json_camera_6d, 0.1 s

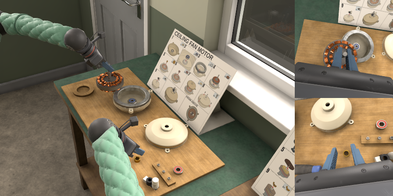R -38 181 1206, 49 36 79, 66 44 -61, 37. L -161 -129 1460, 57 48 67, 40 55 -74, 11. Base. Camera 936, 0 -80 -60
{"right": {"position": [-0.038, 0.181, 1.206], "rotation": [0.571, -0.820, 0.027, 0.661, 0.440, -0.607], "gripper": 0.037}, "left": {"position": [-0.161, -0.129, 1.460], "rotation": [0.717, -0.686, -0.121, 0.398, 0.546, -0.737], "gripper": 0.011}, "base": [0.000, 0.000, 0.000]}

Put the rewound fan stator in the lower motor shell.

{"right": {"position": [-0.037, 0.182, 1.206], "rotation": [0.571, -0.820, 0.026, 0.662, 0.441, -0.606], "gripper": 0.037}, "left": {"position": [-0.115, -0.120, 1.440], "rotation": [0.736, -0.659, -0.155, 0.342, 0.559, -0.755], "gripper": 0.000}, "base": [0.000, 0.000, 0.000]}
